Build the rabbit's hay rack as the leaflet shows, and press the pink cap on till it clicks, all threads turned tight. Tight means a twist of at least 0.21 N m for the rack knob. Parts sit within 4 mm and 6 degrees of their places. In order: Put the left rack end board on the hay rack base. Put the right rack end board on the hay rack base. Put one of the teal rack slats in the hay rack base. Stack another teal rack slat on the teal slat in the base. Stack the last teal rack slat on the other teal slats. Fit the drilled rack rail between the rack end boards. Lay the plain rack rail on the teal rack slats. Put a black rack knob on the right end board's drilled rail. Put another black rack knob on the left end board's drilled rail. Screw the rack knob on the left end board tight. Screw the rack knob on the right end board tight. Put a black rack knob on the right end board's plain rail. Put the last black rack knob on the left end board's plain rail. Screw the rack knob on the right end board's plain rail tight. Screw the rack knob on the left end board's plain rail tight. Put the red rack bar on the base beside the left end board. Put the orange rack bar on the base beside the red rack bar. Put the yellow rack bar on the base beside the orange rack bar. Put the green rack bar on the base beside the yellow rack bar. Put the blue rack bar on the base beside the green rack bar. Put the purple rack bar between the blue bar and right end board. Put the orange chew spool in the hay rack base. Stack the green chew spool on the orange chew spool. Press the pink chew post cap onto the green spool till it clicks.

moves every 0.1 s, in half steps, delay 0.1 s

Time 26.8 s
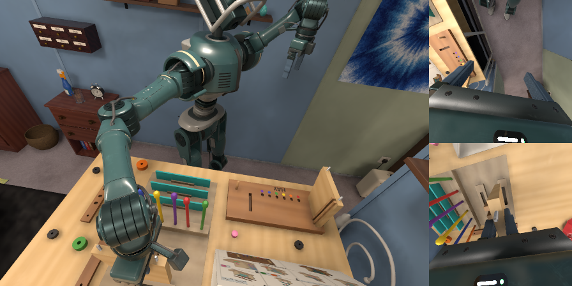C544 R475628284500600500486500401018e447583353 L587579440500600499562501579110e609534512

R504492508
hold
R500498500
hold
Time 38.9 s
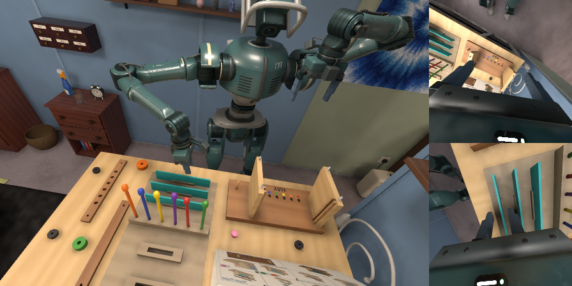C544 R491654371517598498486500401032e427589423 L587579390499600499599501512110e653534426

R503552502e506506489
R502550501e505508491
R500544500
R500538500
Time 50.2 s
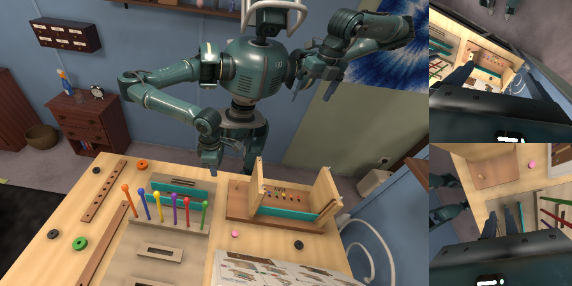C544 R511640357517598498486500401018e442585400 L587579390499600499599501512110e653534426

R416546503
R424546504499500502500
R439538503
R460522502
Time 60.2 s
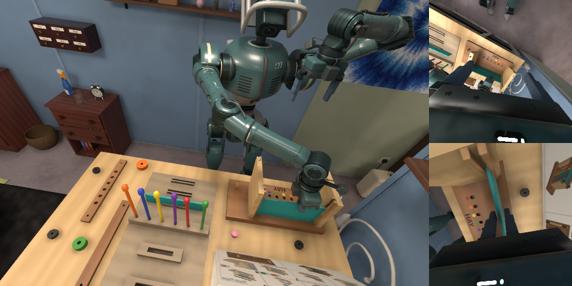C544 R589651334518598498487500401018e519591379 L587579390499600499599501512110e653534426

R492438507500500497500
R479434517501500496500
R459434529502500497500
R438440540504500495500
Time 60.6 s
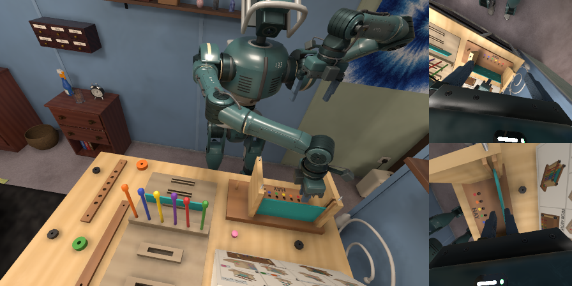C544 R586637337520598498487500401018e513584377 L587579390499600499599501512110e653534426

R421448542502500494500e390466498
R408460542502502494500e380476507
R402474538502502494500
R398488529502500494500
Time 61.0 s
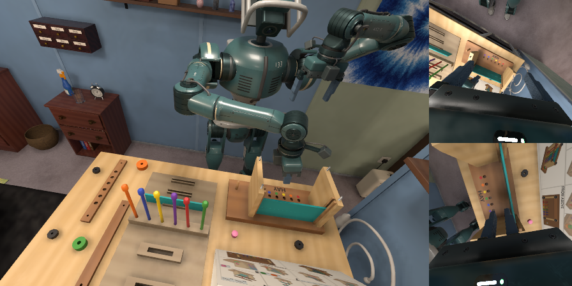C544 R568626346524597498486502401018e490578377 L587579390499600499599501512110e653534426

R395500524499500494500
R392510517499500494500
R395518511499500494500
R394524506499500494500
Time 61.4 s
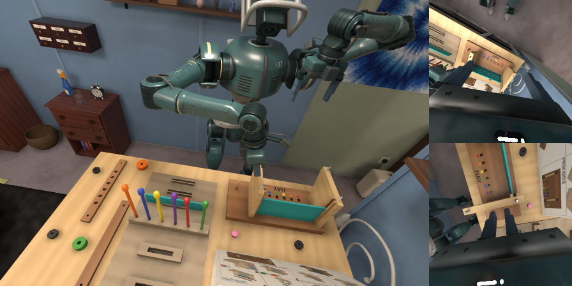C544 R545627350529596497486501401018e465580384 L587579390499600499599501512110e653534426

R395530501499500494500
R398534497499502494500
R401540493499502494500
R402544489
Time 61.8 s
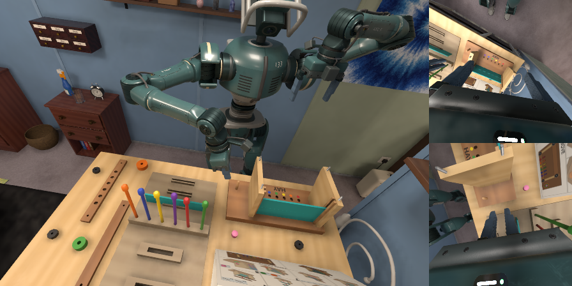C544 R522633350533594496485501401018e446585396 L587579390499600499599501512110e653534426

R403548488500500497500
R404550483498500496500e463508547
R411550484
R418548484498502499500
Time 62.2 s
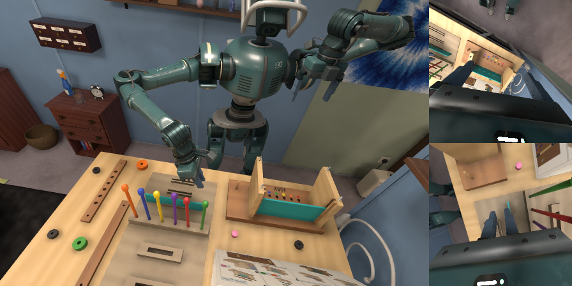C544 R500644347536593495485500401018e436588408 L587579390499600499599501512110e653534426

R433540485500502497500
R456526488
R479514494
R493506499
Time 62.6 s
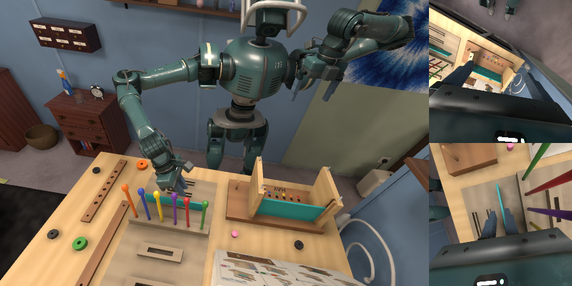C544 R488652344538592495485501401018e432591413 L587579390499600499599501512110e653534426

hold
R500500500
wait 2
R501508498500500500512
R500520500
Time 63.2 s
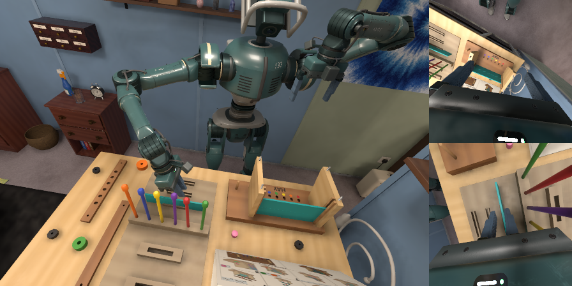C544 R488652344537593495485500401019e432591413 L587579390499600499599501512110e653534426

R500536500499498502500
R500548500
R500554500
R500550500
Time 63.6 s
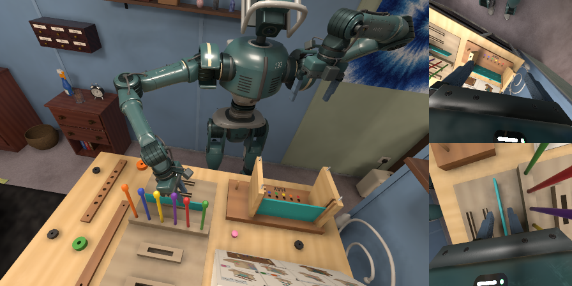C544 R488661344537593494486500401030e433593412 L587579390499600499599501512110e653534426

R500544500
R499538502
R500528500
R498518499
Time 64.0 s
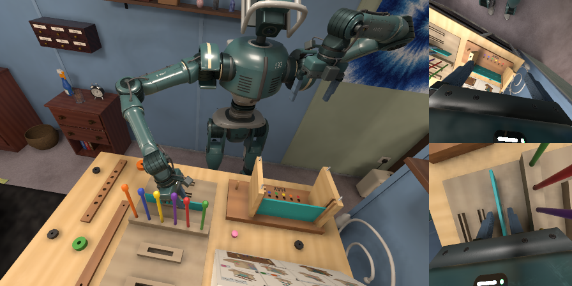C544 R488670345537593495486500401030e434596411 L587579390499600499599501512110e653534426

R500510500
hold
hold
hold
R498498499500500500470
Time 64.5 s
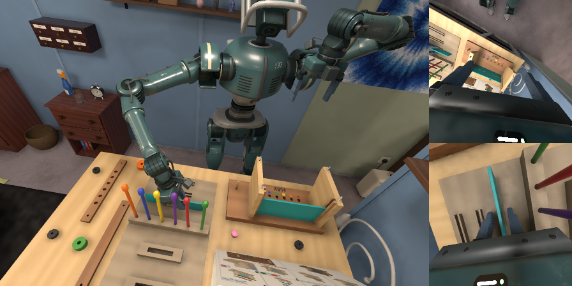C544 R488672345537593494486500401030e435597411 L587579390499600499599501512110e653534426

hold
R500500500
hold
hold
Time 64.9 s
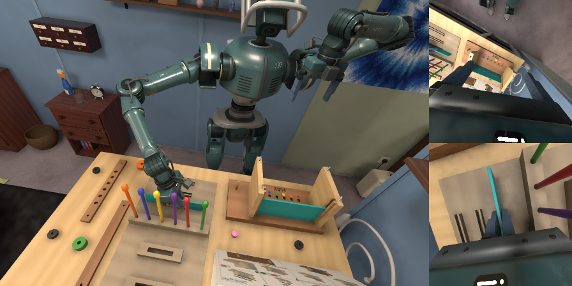C544 R487672345537593494486500401006e435597411 L587579390499600499599501512110e653534426

hold
R500494500
R500482500
R502464501
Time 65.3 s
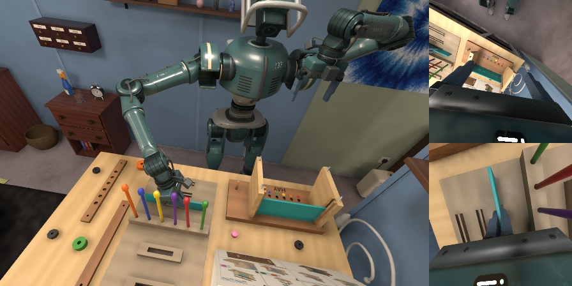C544 R488671345537593494486500401005e435597411 L587579390499600499599501512110e653534426

R503452502497500500500
R511438509492498501500
R524424521488498503500
R538414530486500502500e482468526
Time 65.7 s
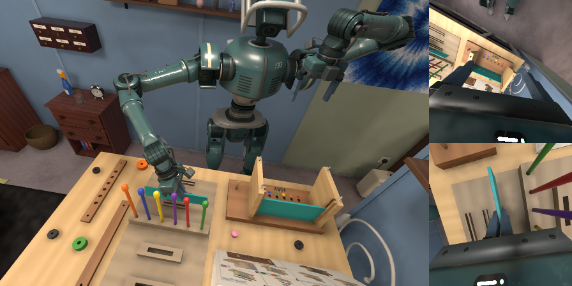C544 R489659346536593490486495401005e432594414 L587579390499600499599501512110e653534426

R549416531487500500500
R559418528489498501500
R566422526492498501500
R574426522494500501500
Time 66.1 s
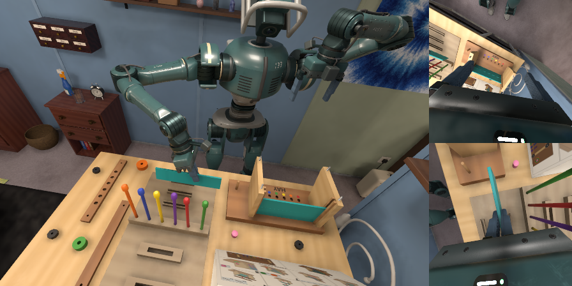C544 R501640353535592481487485402005e430588417 L587579390499600499599501512110e653534426

R578432518494500501500
R583436511
R586442504497498500500
R591446498e556474432
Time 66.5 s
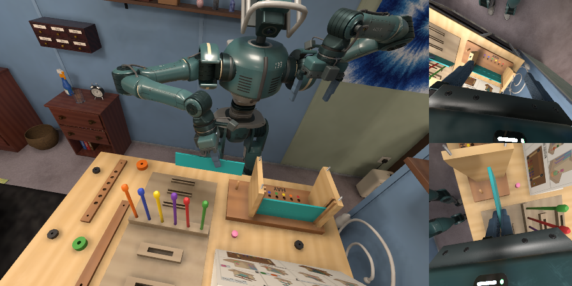C544 R516627356534591478487482403005e435585409 L587579390499600499599501512110e653534426

R595452493501500498500e567466431
R597458487504500498500
R599466481506500499500
R598472475506500499500
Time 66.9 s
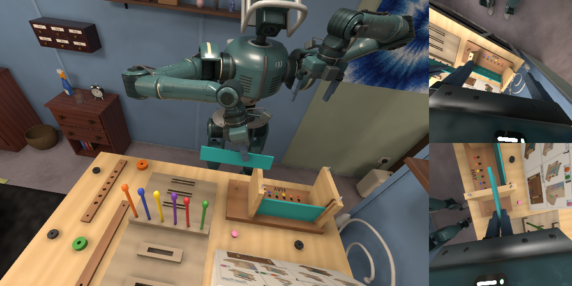C544 R539615354535592480487483402005e449578394 L587579390500600499599501512110e653534426

R599480471507498498500
R600486467507498498500
R598494462507500498500
R598504460510500497500
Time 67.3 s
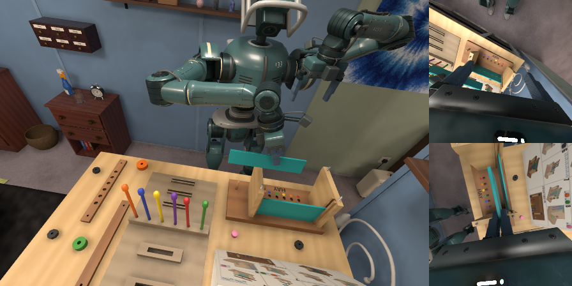C544 R562611347535593486488489401005e470575382 L587579390500600499599501512110e653534426

R596514456510500497500
R587522457508500496500
R576528461507500498500
R559528467506500499500
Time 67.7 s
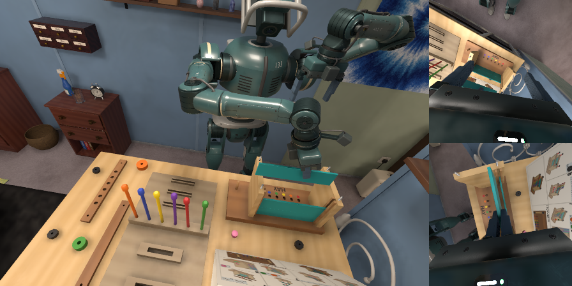C544 R582615338537593493488497401005e494576376 L587579390499600499599501512110e653534426

R539524477
R517514488
R504506495
hold
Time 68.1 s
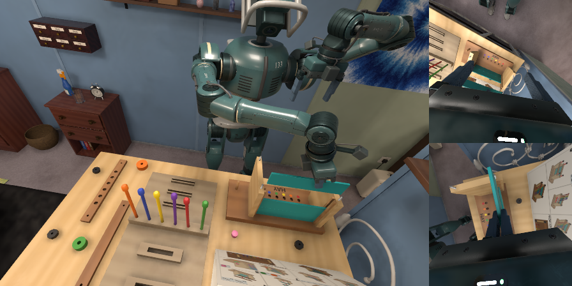C544 R590619334537593495488499401005e506578376 L587579390499600499599501512110e653534426

R498500499501500498500
hold
hold
hold
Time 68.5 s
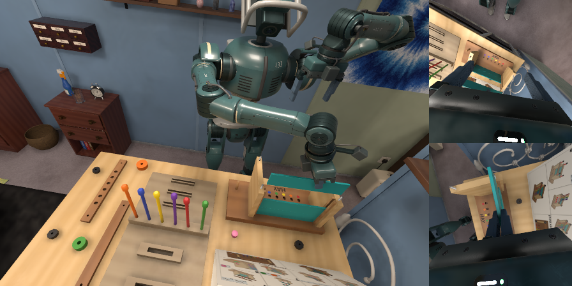C544 R590619334537593495488500401005e506579376 L587579390499600499599501512110e653534426

R500508500500500497500
R502518501498500493500
R502524501499502492500
R500524500501502493500
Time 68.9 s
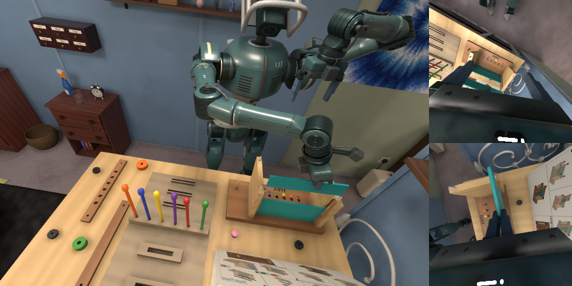C544 R590622334540591494488499401005e504580376 L587579390499600499599501512110e653534426

R501522498
R500520500
R497518500
R494514501500500503500
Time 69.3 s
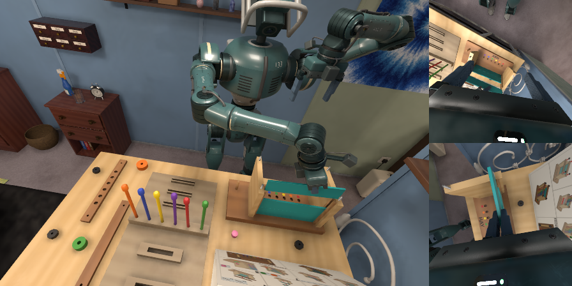C544 R590626334543590494487500401005e503584376 L587579390499600499599501512110e653534426

R497514500501500506500
R500514500499500507500
R503516500501500506500
R503514500500500503500
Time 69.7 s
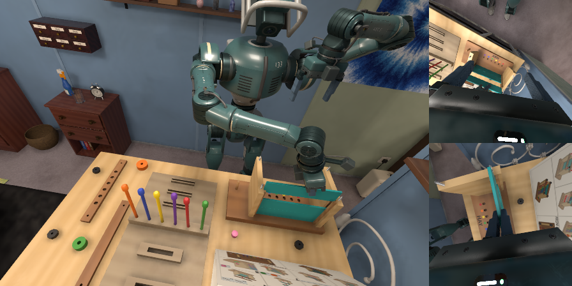C544 R589630334539592494487499401005e503585376 L587579390499600499599501512110e653534426

R503510500
hold
R500500500
hold
R498500499
R498510499
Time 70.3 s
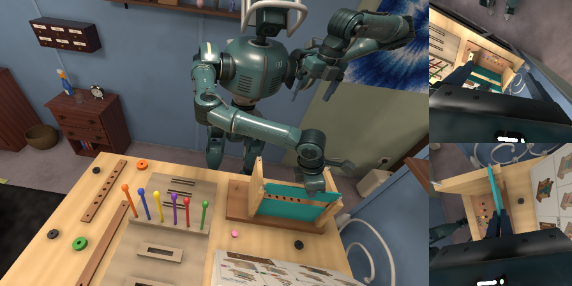C544 R590631334538592495487499401005e505585376 L587579390499600499599501512110e653534426

R500522500
R500532500
R500532500501500498500
R500528500
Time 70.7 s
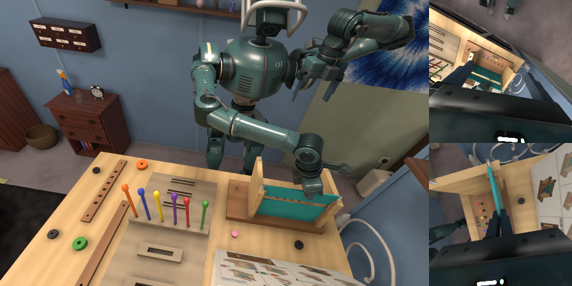C544 R590635334538592495487499401005e505587376 L587579390499600499599501512110e653534426

R500520500
R500510500
hold
hold
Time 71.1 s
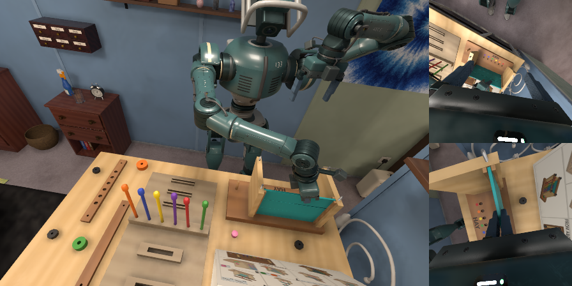C544 R590640334538592495487500401005e505590376 L587579390499600499599501512110e653534426

R500502500498500499513
hold
hold
hold
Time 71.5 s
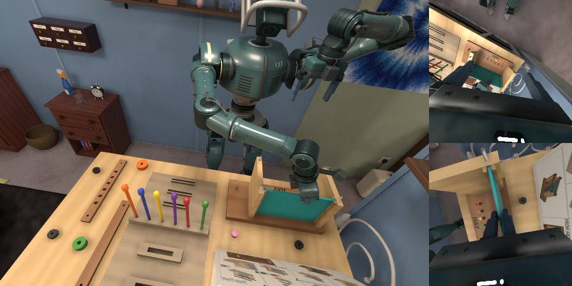C544 R590640334538592495487499401017e504590376 L587579390499600499599501512110e653534426

R500496500 L503500500
R500486500 L510506500500502500500
R500472500 L523512500499506502500
R500456500 L544522502496512502500
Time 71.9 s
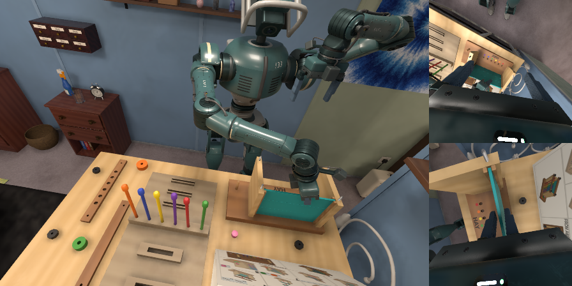C544 R590639334539592494487499401018e504589376 L588580390499600499599501512110e654534426

R497444500 L567532502493518502500
R485446503 L582538503492524504500
R467454507502500501500 L589542503492530504500e576558549
R440462509504508501500 L590542502490532503500
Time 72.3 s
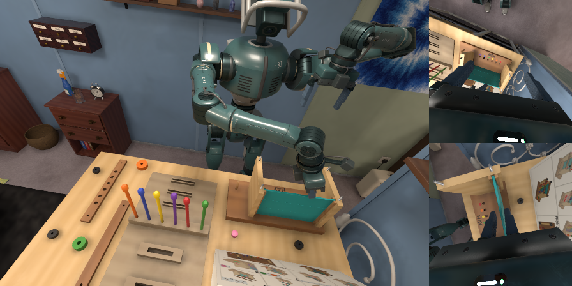C544 R588628334539592494487499401018e502584376 L601586391497600495600503499110e667543431

R415470512504516501500 L590542502490534503500
R399484515506524502500e405480512 L590544502492534501500
R392494515508530503500e405486517 L590544502490532500500
R389502515509534505500e405498524 L591544500490532500500
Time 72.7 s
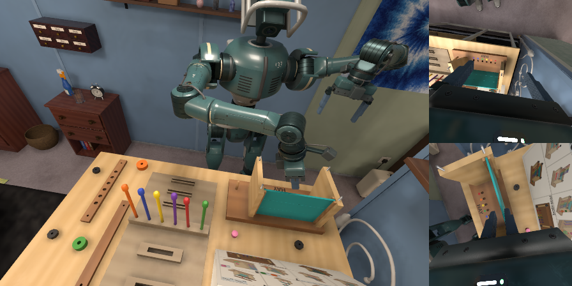C544 R571622337537593493476502403018e485580377 L621596391492599489596504473110e681559444

R389508515509534505500e411500529 L588542501490530500500
R388514514508532506500e413500536 L584540503493526499500
R389514515506530505500 L574534502494522498500
R390516513506530505500 L553524501496516499500
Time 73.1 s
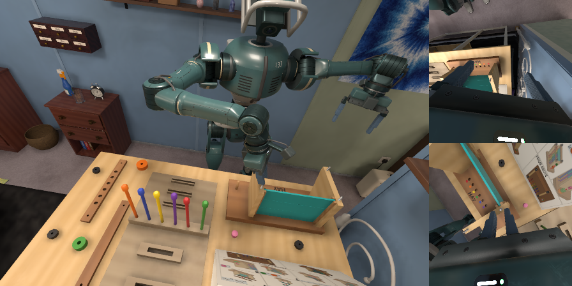C544 R546623340532594489452506412018e465580384 L641605392489598484588502452110e689573459

R392518512506530505500 L530514501498508499500
R393522513505530504500 L513506500
R390524513505530504500
R393524513505528504500 L500500500498500499500
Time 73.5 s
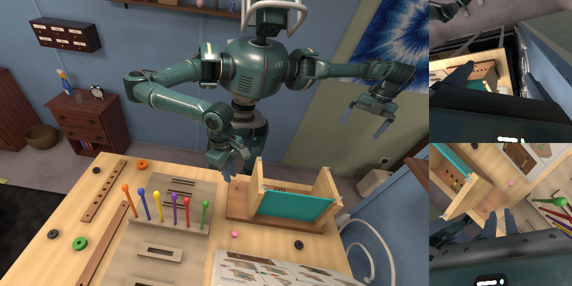C544 R522627343526596486433507426018e447582395 L649609392488598483584501446110e689578464

R393524513505526504500 L500500500
R393524513505526504500
R395526511505528504500
R395528511505528504500
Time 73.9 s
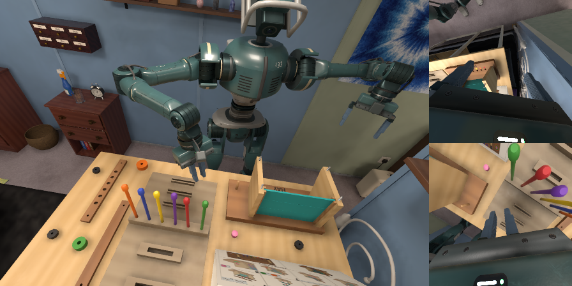C544 R498632346520597484418508443018e435584409 L649609392489598482584500445110e689578465

R395528511503526505500
R392530512503526505500
R395530511502526504500
R395532511502526504500
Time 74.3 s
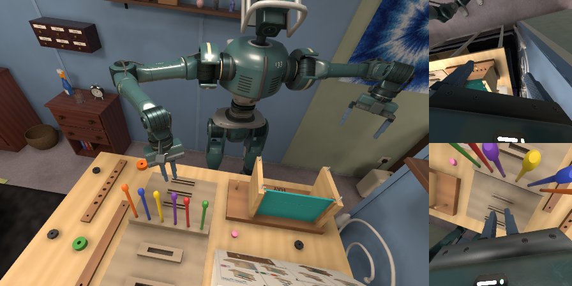C544 R474639349514598483408507461018e428586422 L649609392489598482584500446110e689578465

R395532511502526504500
R396532513502526504500
R396534513502524504500
R396534513502524504500
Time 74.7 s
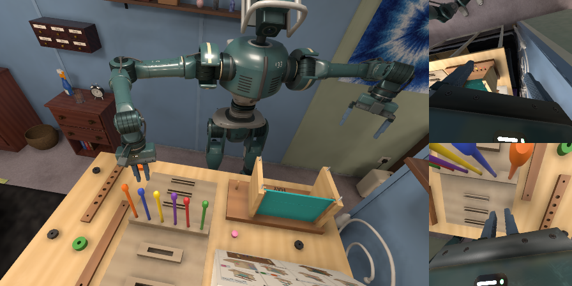C544 R451646351508598483402504481018e424587432 L649609392489598482584500446110e689578465

R395536511500524503500
R395536511500524503500
R398538514502524504500
R407536511502522504500
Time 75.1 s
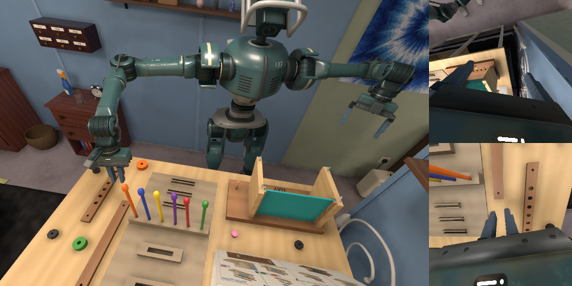C544 R427654354503598483400503499018e423587437 L649609392489598482584500446110e689578465

R416532510499518504500
R439524506500512503500
R463514504500508503500
R484506500
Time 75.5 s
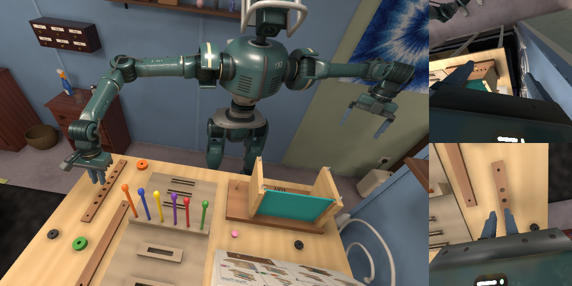C544 R409661356498599484401500513018e423588437 L649609392489598482584500446110e689578465

hold
hold
hold
hold
R500512500500500500538
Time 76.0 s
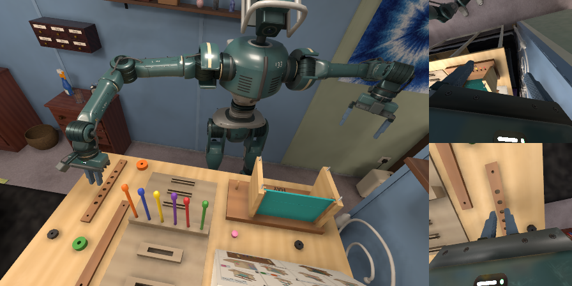C544 R407662356497599483401499514018e423588436 L649609392489598482584500446110e689578465

R501528498
R501546496498500499500
R501556493
R501558493
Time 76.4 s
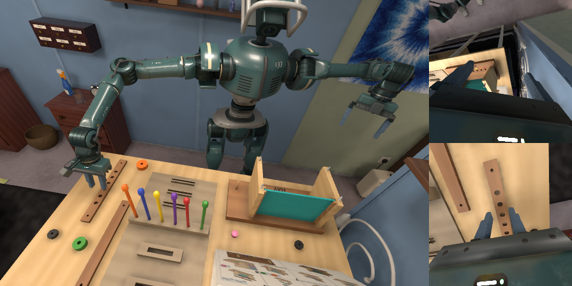C544 R407669356497598483401500515040e423589435 L649609392489598482584500446110e689578465

R499552494
R498538496
R498524496
R498512499
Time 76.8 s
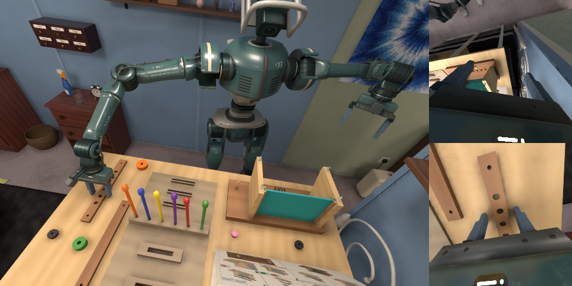C544 R407679354498598483401500515056e425592430 L649609392489598482584500446110e689578465

hold
hold
R500500500500498500460
R500500500500498500460
R501500498500500500460
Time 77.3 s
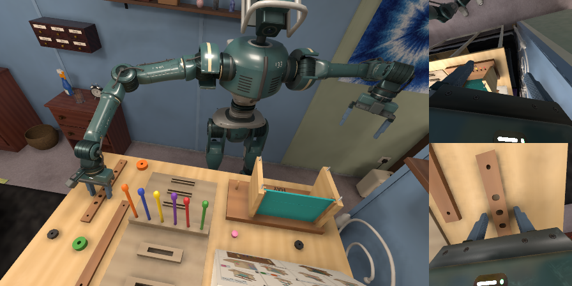C544 R407680354498598483401500514054e425593429 L649609392489598482584500446110e689578465

R501500498500500500460
R500498500500500500464
hold
hold
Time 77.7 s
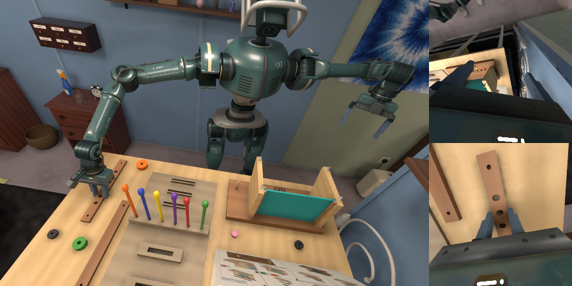C544 R407680354498598483401500514031e425593429 L649609392489598482584500446110e689578465

R500488500
R502472501
R509452505500490500500
R519438508500478500500
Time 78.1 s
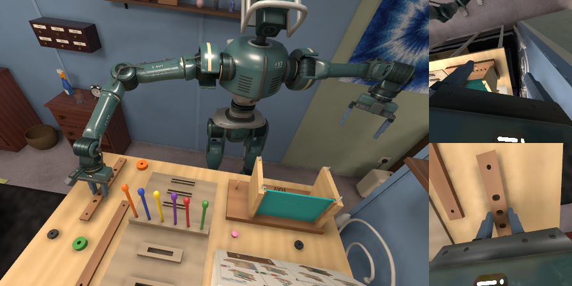C544 R407676354498598483401500513031e425592430 L649609392489598482584500446110e689578465

R542428515500472500500
R560424521502470501500
R571426526502470501500
R579432526500470500500
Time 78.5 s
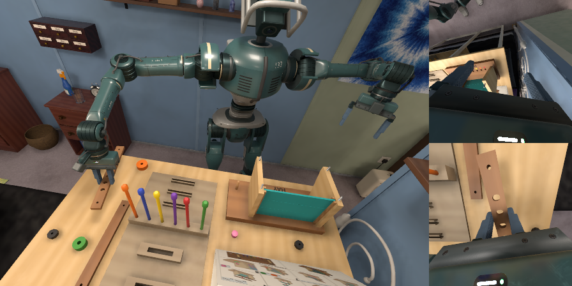C544 R415662357500598482400499494031e422587439 L649609392489598482584500446110e689578465

R584440525501472498500
R588446523501474498500
R591448523501474498500
R594450523501474498500
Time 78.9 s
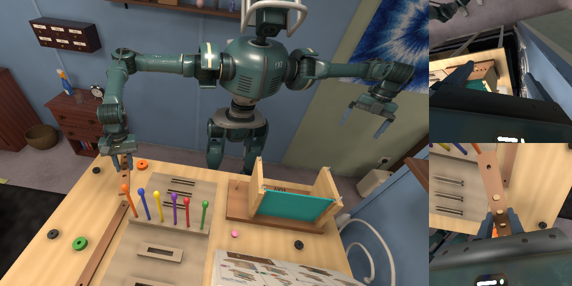C544 R436647364504598483404499471031e421584446 L649609392489598482584500446110e689578465

R598454521503474500500
R599458519502476501500
R599462519500476500500
R600464518501476498500
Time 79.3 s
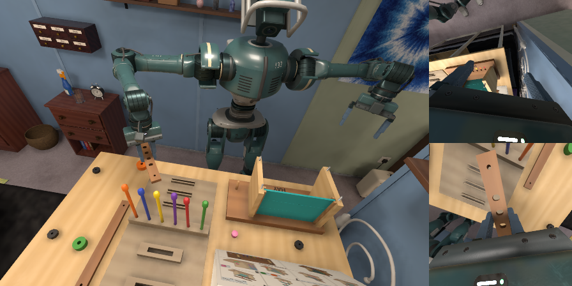C544 R458637368506599484412498453031e421584445 L649609392489598482584500446110e689578465

R600466515501476498500
R601468513501476498500
R601472513501478498500e516502434 Le499500502
R604472513501478498500e524500424
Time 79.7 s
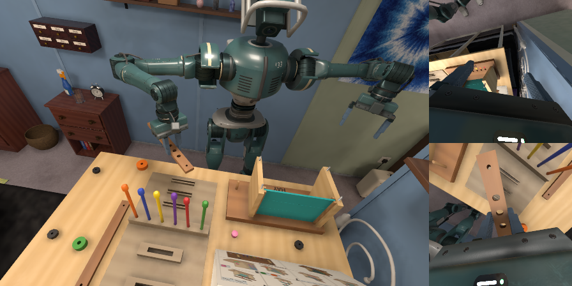C544 R477630372509599486421499439031e423585435 L649609392489598482584500446110e689578465

R604474510500478500500e528498415
R605478509500478500500e538498410
R606480507501478498500e549492409 Le498498499
R603482507501478498500
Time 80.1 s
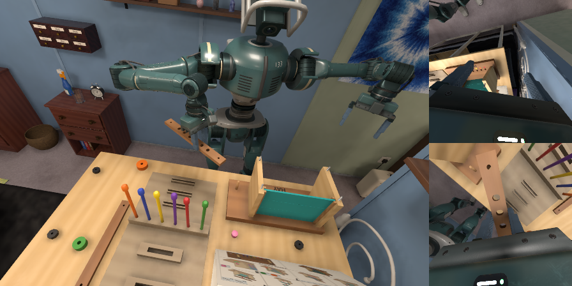C544 R503624374512599488434499425031e430585417 L649609392489598482584500446110e689578465

R605484506500480500500
R606486504500480500500
R606488504501480498500
R606490501500480497500
